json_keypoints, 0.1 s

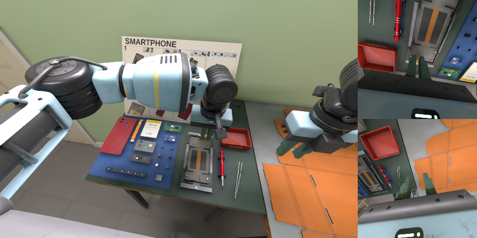R 436 -242 118, 1 0 -100, -1 -100 0, 30. L 504 -38 44, 0 0 -100, 3 100 0, 8. Base. Head 9 49. Camera 222 12 442, 65 10 -75, 15 -99 0
{"right": {"points": [435.2, -242.7, 238.3, 436.2, -217.5, 118.3, 435.5, -267.4, 118.3]}, "left": {"points": [503.8, -37.8, 164.0, 504.1, -23.6, 43.9, 503.3, -52.1, 44.0]}, "base": [0.0, 0.0, 0.000], "head": [0.152, 0.849]}

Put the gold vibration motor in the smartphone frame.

{"right": {"points": [435.1, -242.5, 237.9, 436.1, -217.4, 117.9, 435.4, -267.3, 117.9]}, "left": {"points": [505.9, -41.7, 155.0, 506.2, -29.0, 35.0, 505.6, -54.8, 35.0]}, "base": [-0.1, 0.0, 0.000]}
